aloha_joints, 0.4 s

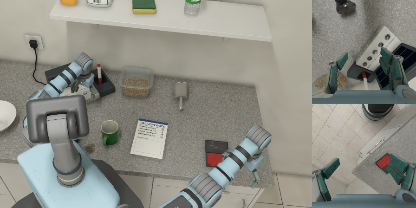R joints 70 0 45 0 -115 0, 553 -212 216, 0 0 -100, 0 100 0, 120. L joints 22 55 81 41 -105 17, 360 552 131, 1 20 -98, -46 87 17, 85. Torso joints 488. Camera -112 -396 1228, 48 47 -75, 75 -65 7
[0.393, 0.960, 1.416, 0.707, -1.829, 0.292, 0.71, 1.216, -0.001, 0.791, -0.001, -2.008, 0.001, 1.00, 0.488]

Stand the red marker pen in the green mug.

[0.456, 0.807, 1.470, 0.316, -1.765, 0.574, 0.42, 1.216, -0.001, 0.790, 0.000, -2.007, 0.001, 1.00, 0.488]
